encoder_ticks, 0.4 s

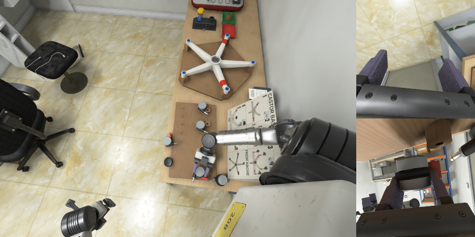R joints -16 38 -33 92 87 -62 70, 167 -189 89, -26 77 -58, -95 -32 1, 49. L joints 7 26 -31 101 26 -94 33, 393 217 168, 0 0 -100, 0 -100 0, 94. Torso joints 627. Base. Head -52 66. Camera 196 -47 953, 25 -32 -91, -79 -62 0
1868,2480,1673,3098,3039,1338,2846,49,2132,2341,1695,3202,2343,980,2421,94,627,0,0,2048,1457,2799

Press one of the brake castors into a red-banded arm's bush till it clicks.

1837,2630,1730,3342,2992,1336,3058,39,2132,2341,1695,3202,2342,980,2422,94,627,0,0,2048,1457,2799
